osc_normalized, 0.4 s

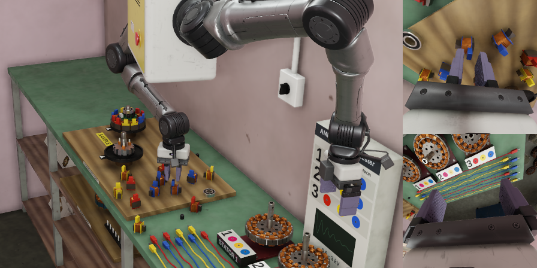R 301 -446 1134, 0 0 -100, 0 -100 0, 94. L 57 183 885, 0 0 -100, -93 36 0, 22. Base. Camera -350 -1648 1893, 24 88 -42, 97 -24 4

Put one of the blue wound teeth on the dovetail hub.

[0.000, 0.000, 0.000, 0.000, 0.000, 0.000, -1.00, 0.003, -0.001, -0.109, -0.001, 0.001, 0.014, 0.52, 0.000, 0.000, 0.000]
